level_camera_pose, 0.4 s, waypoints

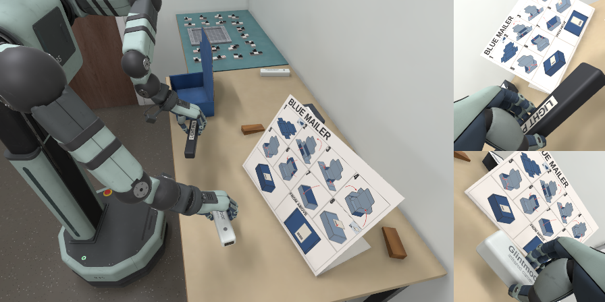R -13 610 376, 16 99 4, 93 -16 32, 31, tips 12 17 104, 18 61 105, 4 61 105, -10 61 102. L -100 572 652, 11 99 1, -99 11 -7, 24, tips 7 -19 104, 20 -54 105, 3 -56 105, -10 -58 103. Base. Camera 1511, 1 71 70, 100 -1 0
R497652344516599504593484532031t500500500i500500500m500500500r500500500 L475643413511599501401511493024t500500500i500500500m500500500r500500500 B500500500

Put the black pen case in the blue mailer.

R497653344516599504593484532016t502537485i500478493m499489496r500494498 L475643413511599501401511493008t509462483i497520492m500510496r500508497 B437591566
